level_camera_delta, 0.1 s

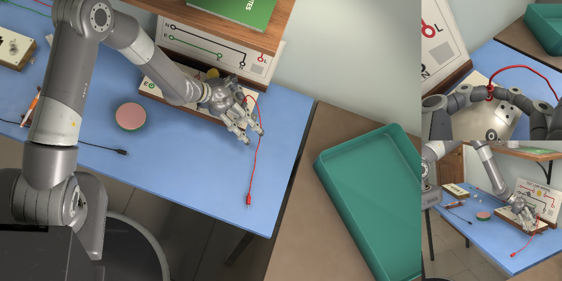R 256 1333 753, 79 58 20, 25 -1 -97, 7, tips 0 -19 157, 30 126 155, 0 11 160, -30 126 155. Base. Camera 1410, 10 90 42, 99 -11 0

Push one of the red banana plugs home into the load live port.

R501509500497500497493t500513493i500500499m500478485r500500499 B500500500
